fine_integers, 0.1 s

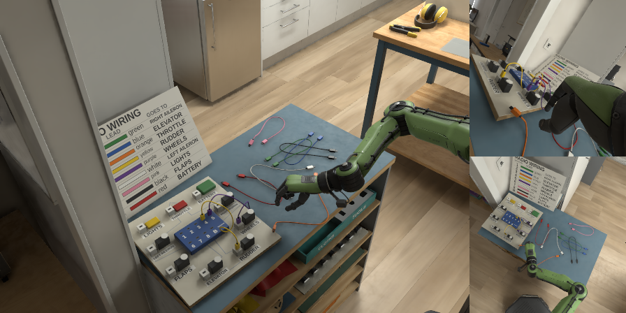R 487 -470 949, 41 -22 -88, 71 -53 47, 10, tips 15 28 124, 16 62 126, 6 44 74, -10 40 66. Base. Camera 948 318 1941, -28 -70 -66, -91 40 -4
48665,-46966,94936,24166,12338,3864,1000,1517,2802,12440,1551,6220,12555,578,4384,7425,-995,4012,6571,0,0,0

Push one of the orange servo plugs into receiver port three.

48787,-47104,94397,23151,14262,3083,734,1517,2902,12440,1551,6120,12555,678,4384,7425,-995,4012,6671,4,0,2
